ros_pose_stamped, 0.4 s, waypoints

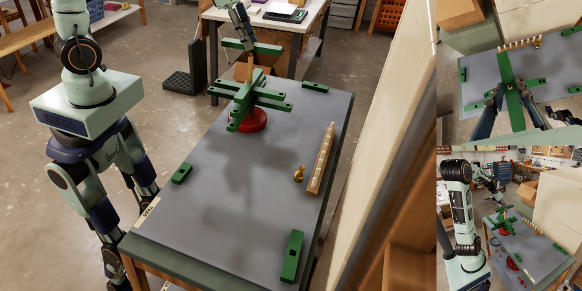R 428 294 312, 47 1 -88, 2 -100 0, 29. Base. Camera 745 -622 707, -32 70 -64, 91 41 -1
pose: {position: {x: 0.4278, y: 0.2943, z: 0.3121}, orientation: {x: -0.970, y: -0.008, z: -0.243, w: 0.002}}
gripper: {position: 0.0293}
base: {forward: 0.0000, left: 0.0000, turn_left: 0.000}

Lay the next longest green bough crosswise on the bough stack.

pose: {position: {x: 0.4287, y: 0.2947, z: 0.2580}, orientation: {x: -0.970, y: -0.008, z: -0.244, w: 0.002}}
gripper: {position: 0.0206}
base: {forward: -0.0001, left: -0.0001, turn_left: 0.000}
